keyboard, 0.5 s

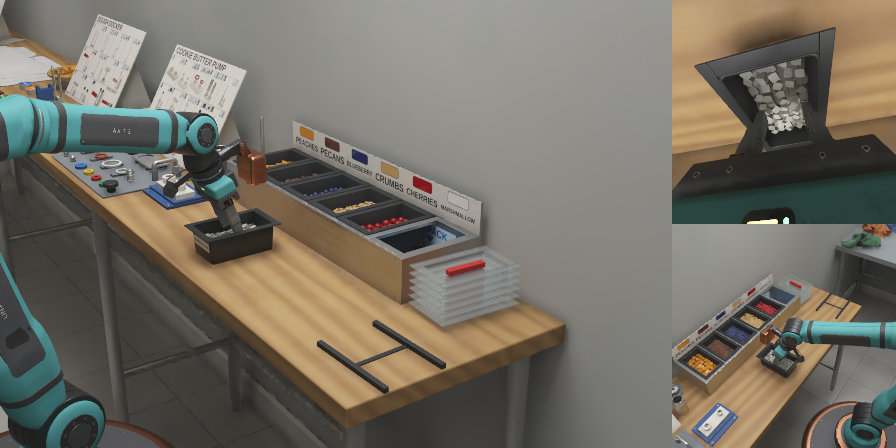R -223 721 1751, 28 94 18, -56 1 83, 48. Camera 782, 0 38 92, 100 1 0

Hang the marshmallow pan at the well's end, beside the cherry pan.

> f3 z16
